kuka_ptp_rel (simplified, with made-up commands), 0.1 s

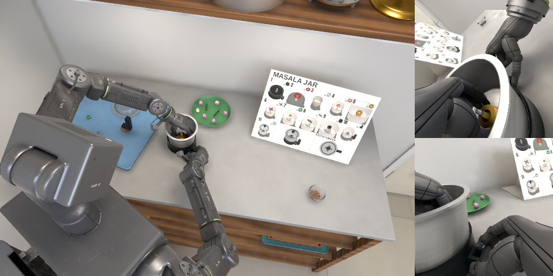R joints 29 5 -64 75 -11 -40 109, 525 131 24, 18 68 -71, 97 -25 0, 16, tips 13 23 104, 20 52 106, 5 52 105, -8 36 47, -18 35 43. L joints 79 47 -117 83 111 -21 -37, 543 207 52, 0 2 -100, -57 82 1, 32, tips 12 -17 104, 20 -62 106, 6 -62 105, -9 -36 47, -18 -35 43. Torso joints 797. Base. Camera 43 -269 1082, 45 31 -83, 62 -78 5

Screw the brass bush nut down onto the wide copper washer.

R: PTP_REL {A1 0.02, A2 0.03, A3 -0.01, A4 0.13, A5 0.06, A6 -0.11, A7 -0.04}
R: GRIP(1.2)
L: PTP_REL {A1 4.25, A2 -2.61, A3 -7.49, A4 1.13, A5 -10.24, A6 4.45, A7 17.07}
L: GRIP(32.7)
L: SET_ring({ring_x 0.2, ring_y 0.2, ring_z 1.4})
